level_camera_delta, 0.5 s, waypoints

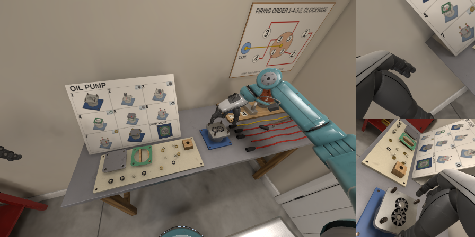R 197 381 366, 0 100 1, -100 0 4, 58, tips 15 -4 124, 15 95 125, 6 43 74. L -473 330 116, 0 100 0, 25 0 -97, 96, tips 15 12 123, 21 -106 124, 4 -106 125. Base. Head -14 44. Camera 480, 0 70 71, 100 0 0

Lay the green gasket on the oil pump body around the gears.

R446498477500522501467t501522482i502475483m500500500 L500500500
